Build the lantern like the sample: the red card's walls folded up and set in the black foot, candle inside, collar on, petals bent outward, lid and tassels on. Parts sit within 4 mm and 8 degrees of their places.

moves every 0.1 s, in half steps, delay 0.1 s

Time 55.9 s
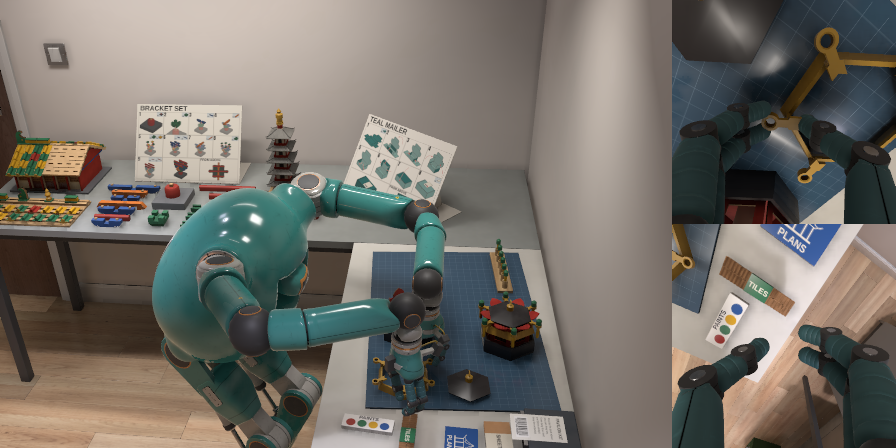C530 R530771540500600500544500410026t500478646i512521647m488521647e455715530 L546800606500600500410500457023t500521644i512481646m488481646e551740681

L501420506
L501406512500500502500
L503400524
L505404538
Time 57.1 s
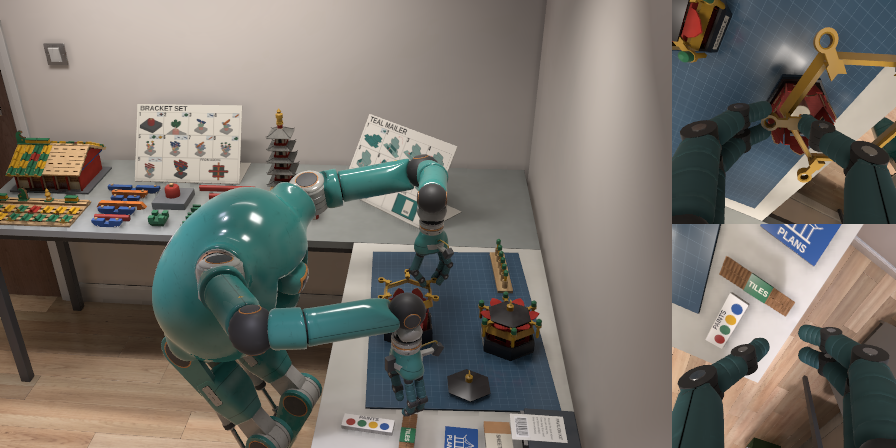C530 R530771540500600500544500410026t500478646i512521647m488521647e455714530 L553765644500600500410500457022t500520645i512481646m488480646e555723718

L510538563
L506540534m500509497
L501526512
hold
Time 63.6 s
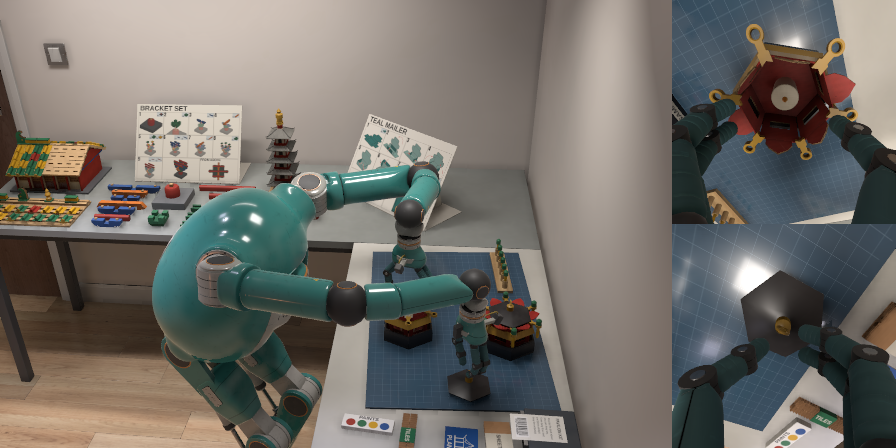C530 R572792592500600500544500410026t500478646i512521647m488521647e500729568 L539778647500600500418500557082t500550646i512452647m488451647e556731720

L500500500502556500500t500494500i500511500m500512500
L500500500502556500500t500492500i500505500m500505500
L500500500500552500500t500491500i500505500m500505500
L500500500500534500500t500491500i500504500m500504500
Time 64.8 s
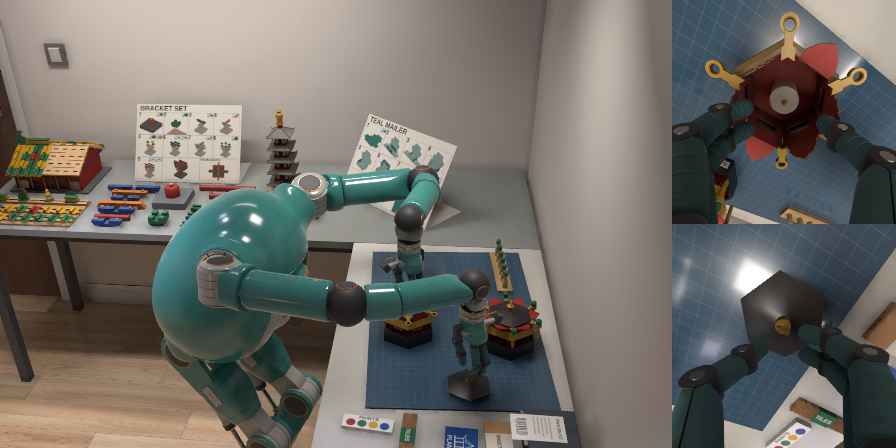C530 R572792592500600500544500410026t500478646i512521647m488521647e500729568 L539783646500600500456500590074t500547647i512456648m488456648e556735719

R500500500 L500508500t500518498i500482498m500481498
L500510500t500516497i500487497m500487497
L500516500t500511498i500491498m500497499
L500522500t500507498m500501500
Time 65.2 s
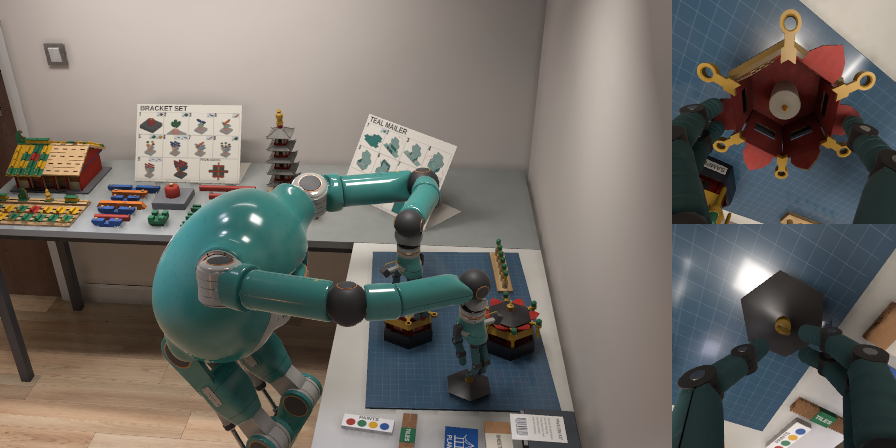C530 R572792592500600500544500410026t500478646i512521647m488521647e500729568 L539785646500600500456500590117t500568645i512434646m488433646e556736719

L500524500t500504499m500503501
L500522500i500502500m500503501
L500514502t500499500i500504501m500503501
Lt500491503i500505502m500504501
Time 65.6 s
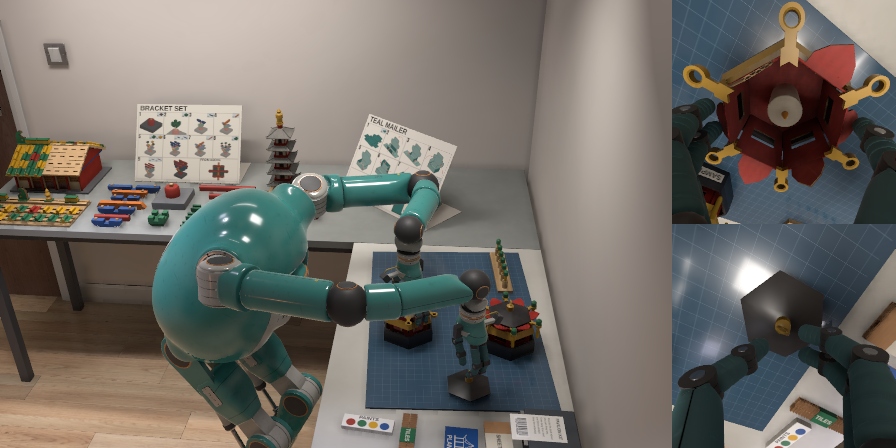C530 R572792592500600500544500410026t500478646i512521647m488521647e500729568 L539790646500600500456500590123t500573643i512432646m488434646e556739719

L500502500t500487504i500506502m500506502
L500498500
L500478500t500493502i500505502m500507502e500480500
L502454500
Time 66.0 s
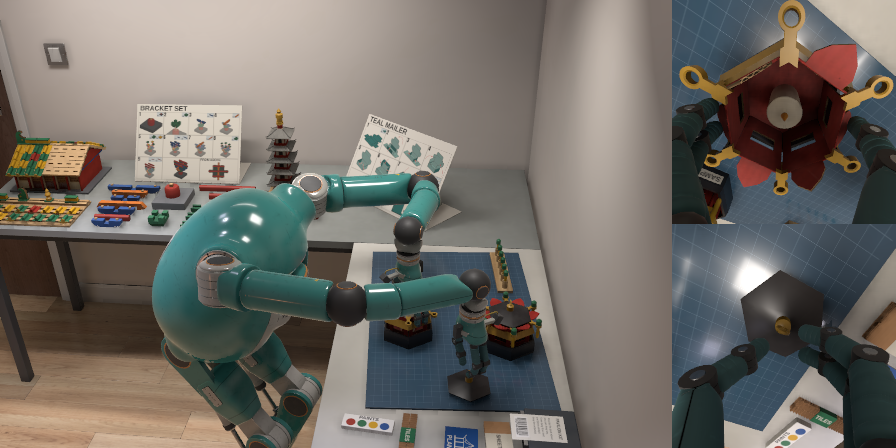C530 R572792592500600500544500410026t500478646i512521647m488521647e500729568 L539789647500600500456500590115t500567646i512434647m488435647e556737720

L500442500t500495501i500503501m500504501
L500448500
L500468500t500496500i500502500m500501500
Lt500505498i500497498m500496498
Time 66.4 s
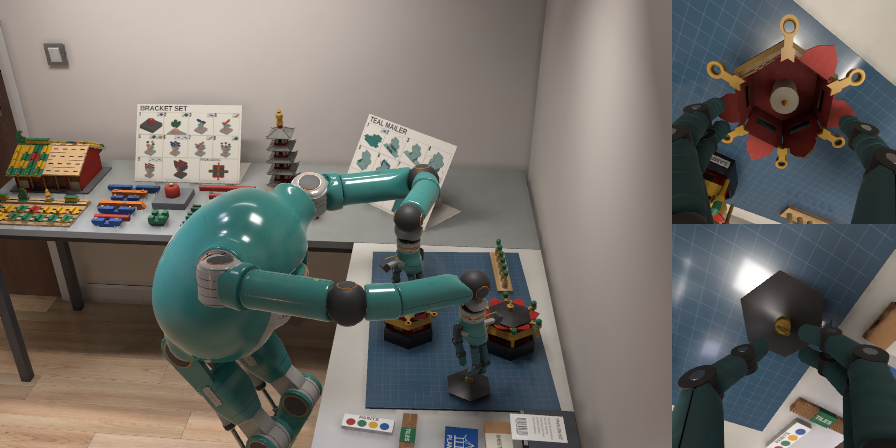C530 R572792592500600500544500410026t500478646i512521647m488521647e500729568 L539778646500600500456500590103t500560647i512439648m488440648e556732719

hold
hold
L500500500500524500500t500495500i500503500m500503500
L500500500500546500500t500486500i500512500m500512500
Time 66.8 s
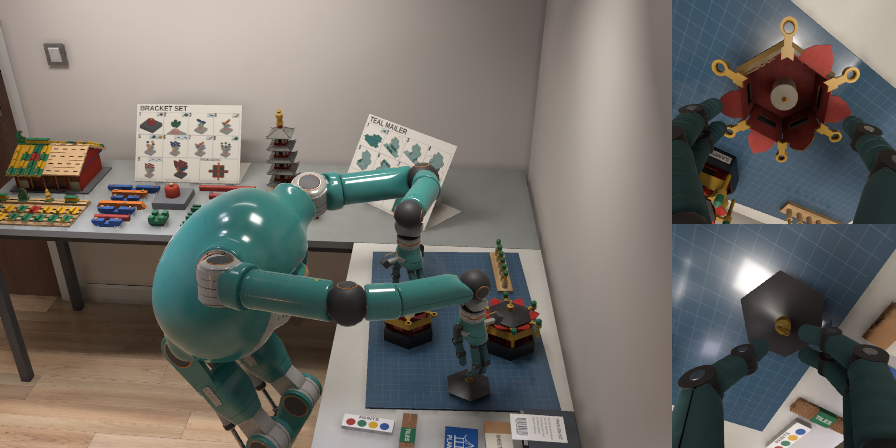C530 R572792592500600500544500410026t500478646i512521647m488521647e500729568 L539778647500600500458500591111t500565645i512436647m488437646e556732719

L500500500500556500500i500512500m500513500
L500500500500558500500i500511500m500512500
L500500500500556500500t500496500i500512500m500512500
L500500500500556500500t500497500i500512500m500512500
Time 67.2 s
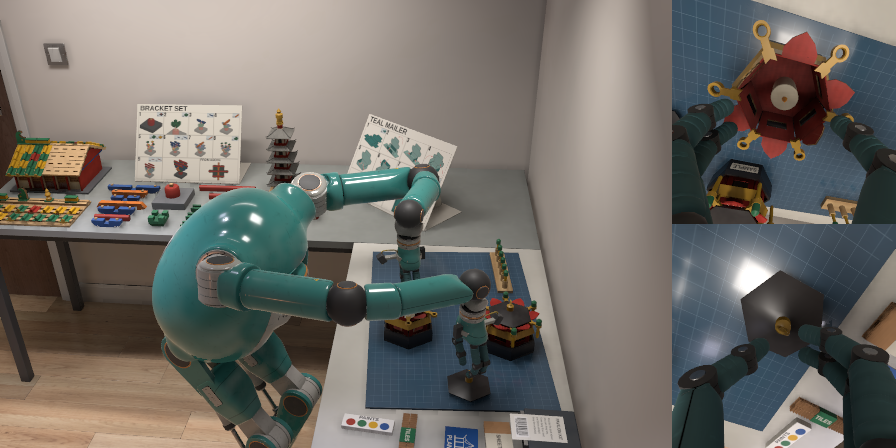C530 R572792592500600500544500410026t500478646i512521647m488521647e500729568 L539778646500600500498500600084t500551645i512449647m488451647e556733719

L500500500500556500500t500495500i500512500m500512500
L500500500502556500500t500493500i500511500m500505500
L500500500502556500500t500491500i500505500m500505500
L500500498500554500500t500491500i500504500m500504500
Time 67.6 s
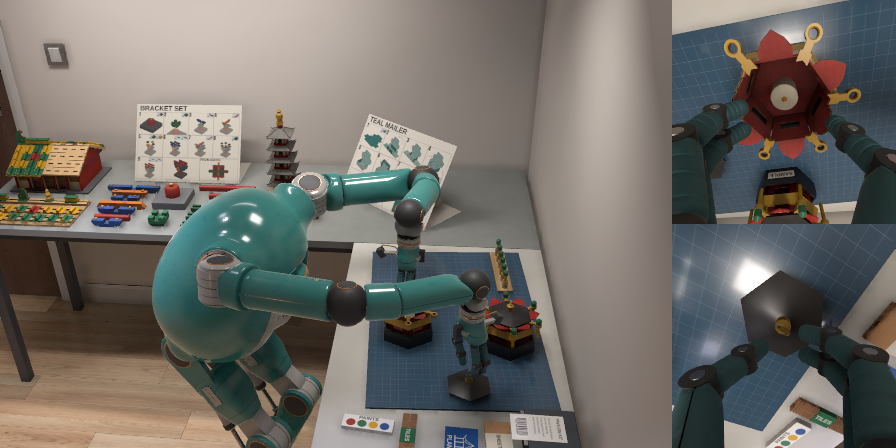C530 R572792592500600500544500410026t500478646i512521647m488521647e500729568 L539778647500600500538500592066t500545645i512463647m488462647e556734718

L500502498500534500500t500499500i500501500m500501500
Lt500497500i500505500m500504500e500494502
Lt500497500i500501500m500501500
Li500502500m500503500
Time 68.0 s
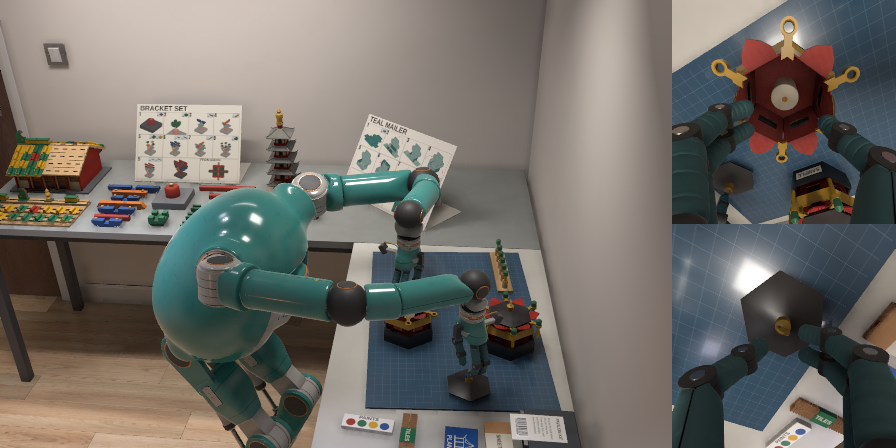C530 R572792592500600500544500410026t500478646i512521647m488521647e500729568 L539778646500600500556500583057t500540646i512466647m488465647e556734718

L500502500t500495499i500503499m500504499
L500520500t500503501i500496501m500496501
L498540500t500518502i500480502m500480502
L498534500t500525500i500470500m500470500
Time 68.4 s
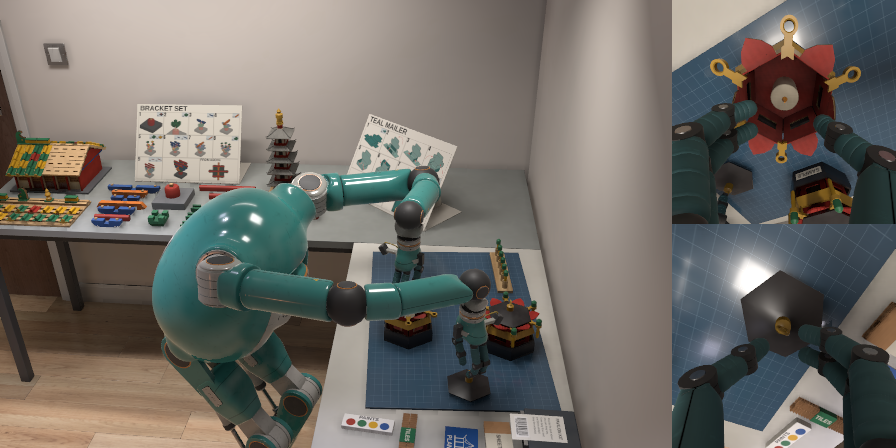C530 R572792592500600500544500410026t500478646i512521647m488521647e500729568 L539781646500600500556500583055t500538646i512466647m488465647e556736719

L500516500t500521499i500474499m500474499
L500508500t500520497i500481497m500480497
L500510500t500517497i500485497m500486497
L500516500t500513497i500490497m500497499
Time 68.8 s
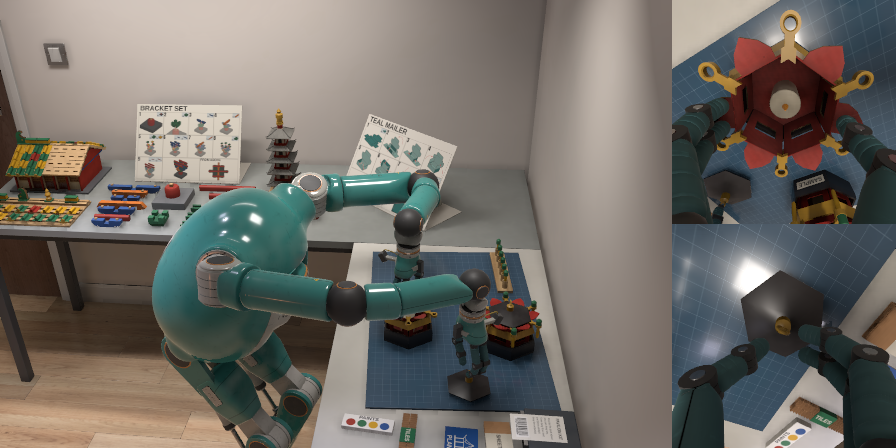C530 R572792592500600500544500410026t500478646i512521647m488521647e500729568 L539785646500600500556500583110t500564645i512437647m488436647e556737719

L500522500m500501500
L500524502i500497499m500503501
L500522502t500501500i500503501m500503501
L500514500t500499501i500505502m500503501
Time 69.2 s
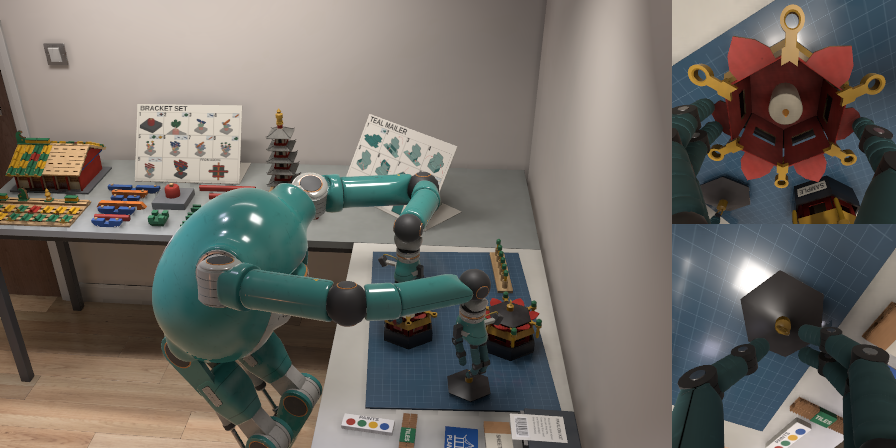C530 R572792592500600500544500410026t500478646i512521647m488521647e500729568 L539789646500600500556500583124t500573643i512430645m488434646e556740719

Lt500496502i500505502
L502502500t500489504i500507502m500507502
L502498500t500489503
L502476500i500506501
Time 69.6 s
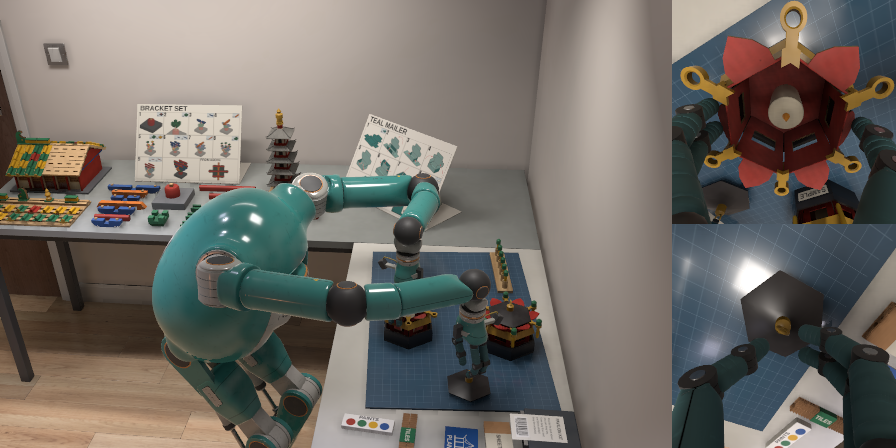C530 R572792592500600500544500410026t500478646i512521647m488521647e500729568 L539790646500600500556500583117t500569645i512435647m488435646e556740719

L500454500m500507501
L500444500t500495501i500503501m500503501
L500448500t500496500i500502500m500502500
L500468500t500503499i500496499m500495499
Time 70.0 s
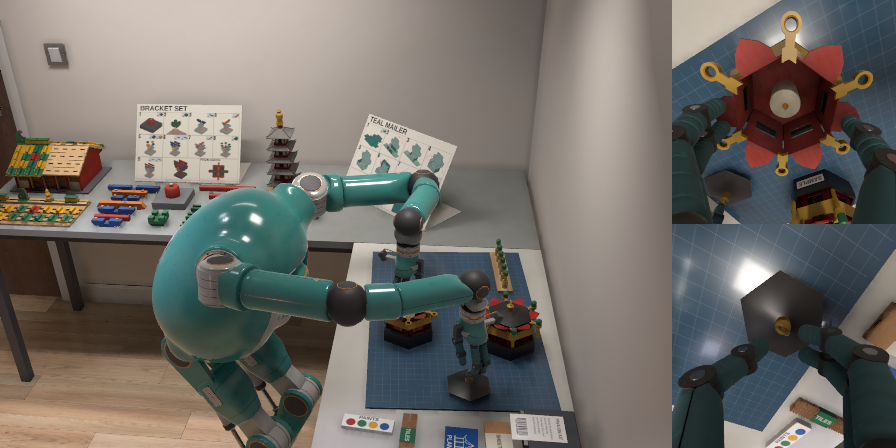C530 R572792592500600500544500410026t500478646i512521647m488521647e500729568 L539781646500600500556500583104t500562647i512440648m488441648e556735718

hold
hold
hold
R505516505t500503500i500497500m500498500 L520492512500508500500t500496500i500502500m500502500
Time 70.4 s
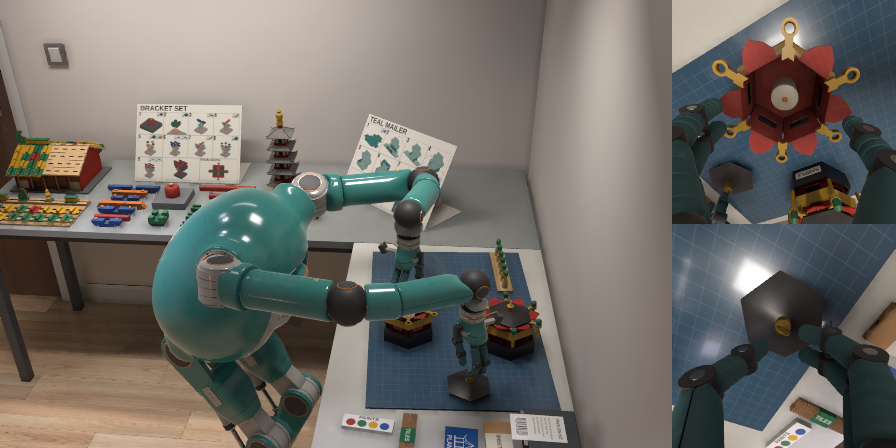C530 R572792592500600500544500410026t500478646i512521647m488521647e500729568 L539778646500600500556500583111t500564646i512437647m488437647e556734718

R509532509t500505500i500495500m500495500 L544484527500518500500t500487500i500511500m500510500
R509540507t500505500i500495500 L568488542500526500500i500512500m500511500
R504536501t500505500i500495500m500495500 L583496552500532500500i500512500m500511500
R500524500t500505500i500495500m500495500 L590502557500536500500t500496500i500512500m500511500
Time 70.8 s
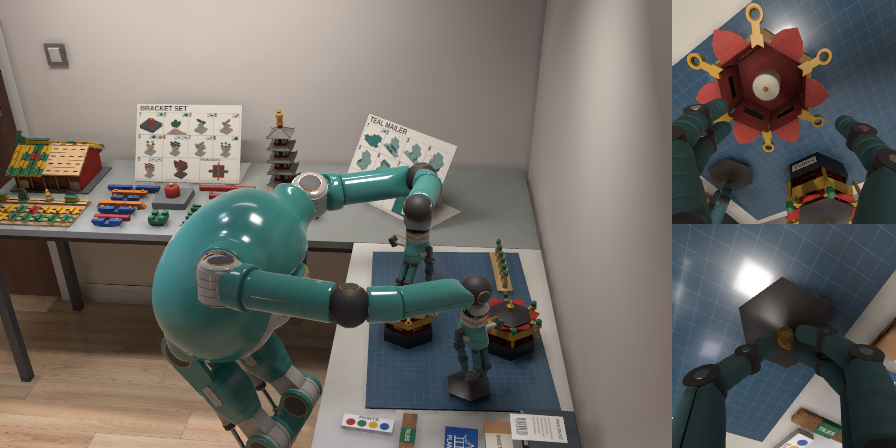C530 R573798593500600500544500410017t500482646i512517647m488517647e502733571 L549776653500600500567500574090t500553646i512446647m488446647e554733728

Rt500505500i500495500m500495500 L590504559500536500500t500497500i500512500m500512500
Rt500505500i500495500m500495500 L590506559502536500500t500495500i500512500m500511500e486494546
Rt500500499i500495500m500500499 L592508557502536498500t500493500i500512500m500512500e488492534
Rt500502499i500499499m500498499 L592510557500536498500t500492500i500512500m500512500
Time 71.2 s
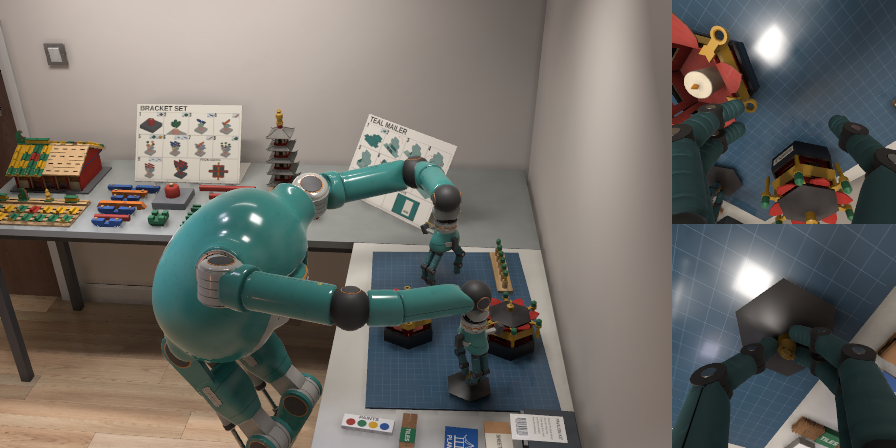C530 R573800593500600500544500410010t500486646i512512647m488514647e502733571 L569777665499600500584501554073t500549646i512460647m488459647e551733738

R500496500t500505498i500497499m500496499 L590512557500536500500t500491500i500512500m500512500
R498474502t500509497i500496498m500493498 L590512557502536500500t500491500i500512500m500512500
R497446506 L590514557502536498500t500489500i500512500m500512500
R487426524 L590516557500536498500t500488500i500512500m500513500
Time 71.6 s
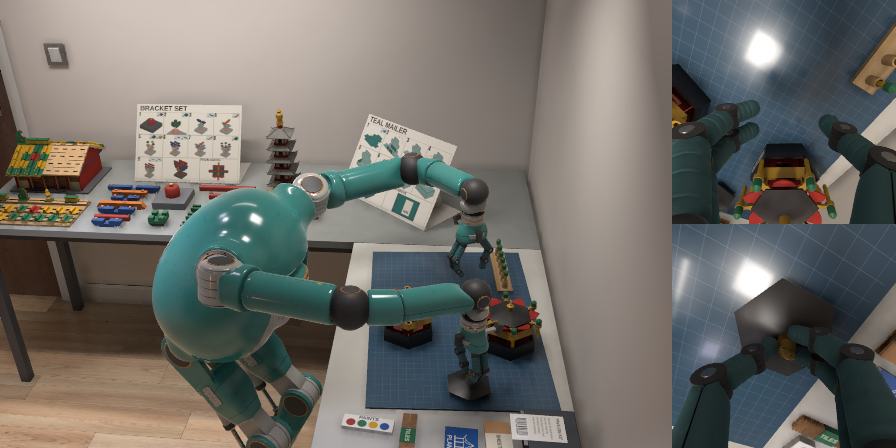C530 R573797593500600500544500410008t500487645i512512647m488514647e501730570 L588779677499600500595501530048t500539646i512474647m488473647e550734741

R473420546i500495498 L590518557500536498500t500488500i500505500m500506500
R463426563t500506498 L587522556502536498500t500487500i500505500m500506500
R457438574 L583526550502536498500t500496499i500502499m500502499
R452450583 L561530537500528498500t500496499i500505499m500506499
